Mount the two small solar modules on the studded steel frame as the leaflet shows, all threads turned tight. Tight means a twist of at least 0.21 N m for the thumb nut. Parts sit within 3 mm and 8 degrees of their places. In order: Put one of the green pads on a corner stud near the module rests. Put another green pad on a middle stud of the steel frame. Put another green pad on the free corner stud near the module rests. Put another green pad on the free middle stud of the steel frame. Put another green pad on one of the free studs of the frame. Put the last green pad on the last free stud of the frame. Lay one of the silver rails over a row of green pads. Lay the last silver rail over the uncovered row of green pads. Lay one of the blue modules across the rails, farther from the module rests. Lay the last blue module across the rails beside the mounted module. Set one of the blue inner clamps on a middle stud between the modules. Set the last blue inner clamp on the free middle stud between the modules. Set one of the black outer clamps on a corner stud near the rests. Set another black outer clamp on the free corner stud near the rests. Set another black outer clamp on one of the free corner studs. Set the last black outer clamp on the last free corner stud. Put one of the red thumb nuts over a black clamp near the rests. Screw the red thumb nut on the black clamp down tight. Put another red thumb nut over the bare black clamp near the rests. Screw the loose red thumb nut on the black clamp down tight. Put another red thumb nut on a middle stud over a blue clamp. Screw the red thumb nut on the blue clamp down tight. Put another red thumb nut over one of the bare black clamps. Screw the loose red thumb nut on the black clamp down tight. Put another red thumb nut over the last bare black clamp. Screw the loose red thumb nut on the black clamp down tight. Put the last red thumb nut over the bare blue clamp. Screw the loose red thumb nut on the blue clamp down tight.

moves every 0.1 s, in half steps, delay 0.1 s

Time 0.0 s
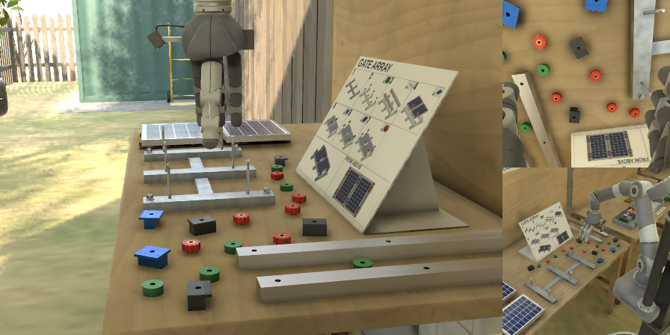C515 R484543487500600500504500600152t500408676i530590678m500590678r470590678e398427498

hold
Ri500503499r500503499
Ri500513494r500513494
Ri500520490r500520490
Ri500527483r500527483
Ri500521485r500521485
Ri500513489r500513489
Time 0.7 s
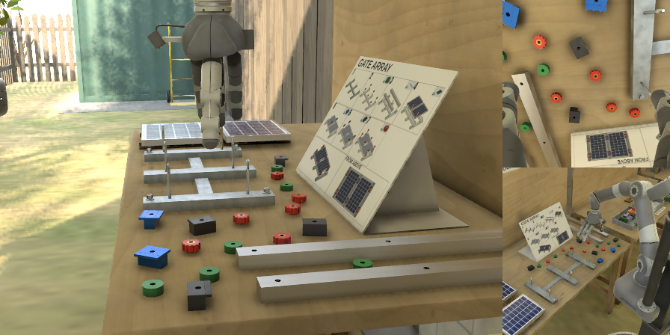C515 R484543487500600500504500600152t500407676i530615665m500590678r470615665e398427498

Ri500507494r500507494
hold
Rt500501500m500499500
R501506494500504500500t500509500m500491500
R503518486500510500500t500512500m500488500
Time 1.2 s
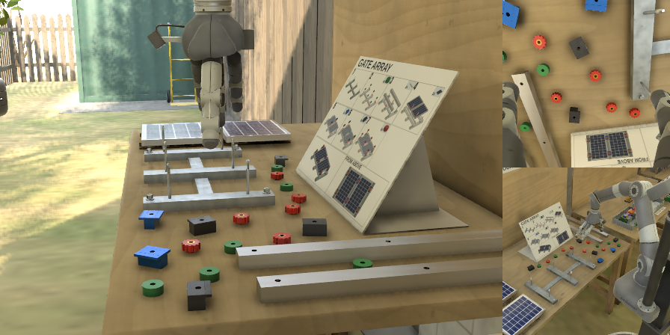C515 R484543487500600500505500600152t500408676i530625657m500589678r470625657e398427498

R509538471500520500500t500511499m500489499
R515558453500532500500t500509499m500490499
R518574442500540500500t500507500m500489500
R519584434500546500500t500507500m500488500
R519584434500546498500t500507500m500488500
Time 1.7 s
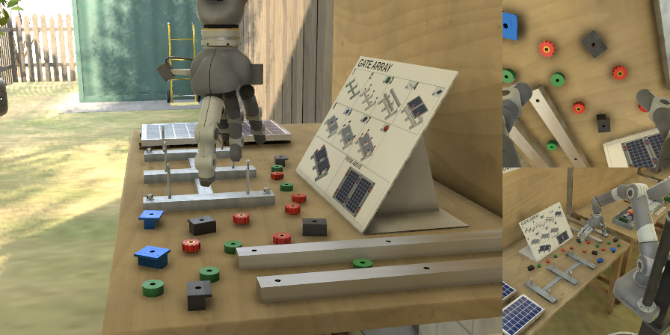C515 R488558476499600500532500595122t500424676i530625657m500570678r470625657e406434493

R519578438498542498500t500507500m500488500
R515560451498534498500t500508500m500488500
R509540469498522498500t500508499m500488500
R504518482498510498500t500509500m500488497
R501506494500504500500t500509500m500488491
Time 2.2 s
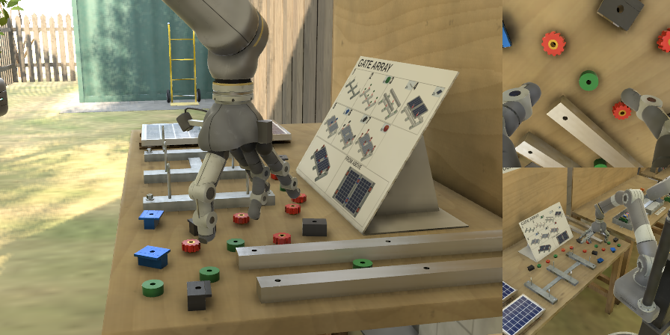C515 R492575462500600500560500580093t500435676i530625657m500551678r470625657e415448487

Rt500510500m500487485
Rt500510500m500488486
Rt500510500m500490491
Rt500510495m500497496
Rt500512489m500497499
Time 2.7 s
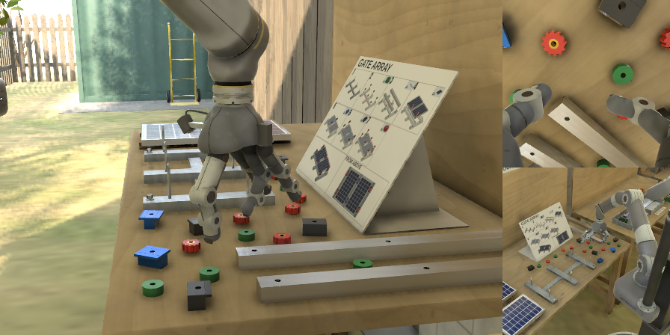C515 R492575462500600500561500579060t500448676i530625657m500531661r470625657e416448487

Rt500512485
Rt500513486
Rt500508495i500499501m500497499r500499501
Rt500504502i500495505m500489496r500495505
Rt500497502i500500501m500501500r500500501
